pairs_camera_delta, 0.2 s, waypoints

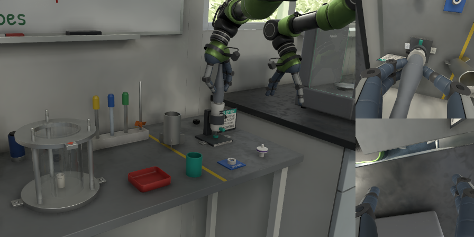R 379 -79 1236, -3 95 30, -49 -28 83, 126, tips 0 -75 146, 12 74 147, -12 74 147. L 133 -101 1143, 8 92 39, -79 30 -54, 23, tips 0 19 143, 12 -21 146, -12 -22 146. Base. Camera 436, 3 -95 -31

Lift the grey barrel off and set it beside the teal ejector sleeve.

R: position x=+0 y=+0 z=+1 rotation rx=-0.1 ry=+0.0 rz=+0.0 | L: position x=+1 y=-2 z=+0 rotation rx=+2.4 ry=-34.7 rz=-12.8 grip=-15 thumb thumb_x=+0 thumb_y=-38 thumb_z=-23 index index_x=+0 index_y=+35 index_z=-17 middle middle_x=+0 middle_y=+35 middle_z=-18 | base forward=+0 left=+0 turn_left=+0.0
